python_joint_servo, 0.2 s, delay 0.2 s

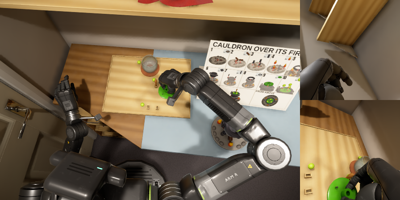R joints 131 63 -108 110 107 -57 -1, 487 -216 138, 1 1 -100, 69 73 1, 5, tips 16 33 124, 16 60 125, 7 45 62, -10 43 56, -22 42 51. L joints 17 14 -21 133 -59 -47 53, 522 213 154, 94 25 -24, -23 -9 -97, 22, tips 15 -21 124, 15 -72 125, 7 -43 74, -10 -40 66, -22 -39 60. Torso joints 187. Base. Camera 120 -179 927, 37 4 -93, 1 -100 -4
right.servo_j([2.279, 1.094, -1.882, 1.923, 1.870, -1.001, -0.015])
right.gripper.move(0.005)
right.move_thumb(0.016, 0.033, 0.124)
right.move_index(0.016, 0.060, 0.125)
right.move_middle(0.007, 0.045, 0.062)
right.move_ring(-0.010, 0.043, 0.056)
right.move_little(-0.022, 0.042, 0.051)
left.servo_j([0.297, 0.249, -0.362, 2.329, -1.022, -0.820, 0.918])
left.gripper.move(0.022)
left.move_thumb(0.015, -0.021, 0.124)
left.move_index(0.015, -0.072, 0.125)
left.move_middle(0.007, -0.043, 0.074)
left.move_ring(-0.010, -0.040, 0.066)
left.move_little(-0.022, -0.039, 0.060)
torso.move(0.187)
base.move(0.000, 0.000, 0.000)

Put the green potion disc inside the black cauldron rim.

right.servo_j([2.386, 1.376, -1.851, 2.002, 1.854, -1.200, -0.025])
right.gripper.move(0.000)
right.move_thumb(0.016, 0.043, 0.121)
right.move_index(0.017, 0.049, 0.121)
left.servo_j([0.297, 0.248, -0.362, 2.328, -1.023, -0.821, 0.918])
left.move_thumb(0.015, -0.022, 0.124)
left.move_ring(-0.010, -0.040, 0.065)
left.move_little(-0.021, -0.039, 0.059)
